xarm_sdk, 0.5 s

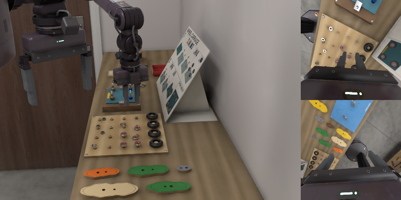R 374 -261 312, 0 0 -100, -74 -68 0, 110. L 465 205 88, 0 0 -100, 90 44 0, 28. Base. Camera 589 -914 571, -5 92 -39, 100 4 -2
right.set_servo_cartesian([373.7, -261.4, 312.1, 179.7, -0.1, -47.4])
right.set_gripper_position(850)
left.set_servo_cartesian([465.0, 205.5, 87.7, -179.9, -0.2, 116.2])
left.set_gripper_position(215)
base.move(0.0, 0.0, 0.0)

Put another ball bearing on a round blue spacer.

right.set_servo_cartesian([373.5, -262.3, 311.9, 179.8, -0.1, -47.4])
left.set_servo_cartesian([485.5, 155.9, 41.7, -180.0, 0.1, 116.1])
base.move(-0.2, 0.1, 0.0)
